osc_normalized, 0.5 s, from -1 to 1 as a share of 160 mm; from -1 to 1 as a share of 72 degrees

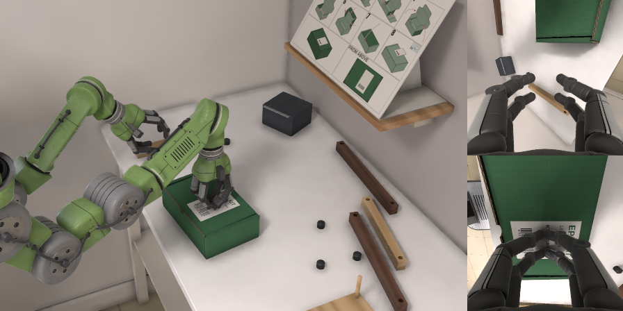R 622 -11 87, 1 0 -100, 100 0 1, 0, tips 18 -8 145, 18 4 144, -18 5 144, -18 -7 144. L 576 205 169, 67 0 -74, -74 0 -67, 33, tips 19 25 147, 18 -24 146, -18 -24 146, -18 25 147. Base. Camera 25 -1073 1125, 43 68 -59, 85 -53 0

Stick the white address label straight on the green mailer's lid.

[-0.026, 0.002, 0.089, 0.000, 0.000, 0.000, 1.00, 0.000, 0.106, -0.088, 0.000, -0.142, -0.135, 0.000, -0.143, -0.131, 0.000, 0.146, -0.130, 0.000, 0.001, -0.003, 0.000, 0.000, 0.000, 0.48, 0.000, 0.000, 0.000, 0.000, 0.000, 0.000, 0.000, 0.000, 0.000, 0.000, 0.000, 0.000, 0.000, 0.000, 0.000]
